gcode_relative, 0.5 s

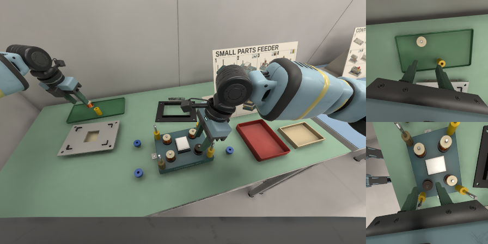R 413 -59 978, -6 24 -97, 97 26 0, 44. L 629 465 969, 20 -1 -98, -6 -100 0, 46. Base. Head 0 49. Camera 180 0 1336, 66 0 -75, 0 -100 0

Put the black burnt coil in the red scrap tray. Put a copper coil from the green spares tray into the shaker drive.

T2 G91 G1 X44.6 Y22.9 Z-12.5 A-0.4 B-2.2 C17.4 S43.8
